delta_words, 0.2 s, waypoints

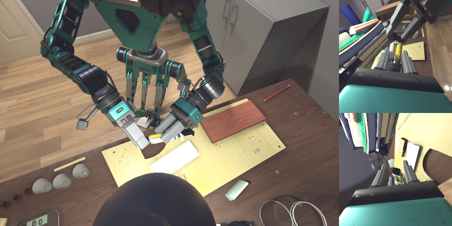R -100 442 176, 53 63 -57, -47 78 42, 42. L -38 459 206, -74 28 -61, -47 44 77, 35. Camera 603, -3 85 52, 100 4 0

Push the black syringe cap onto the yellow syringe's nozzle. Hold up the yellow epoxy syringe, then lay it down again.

R left 5 up 3 away 1 L right 0 close 10
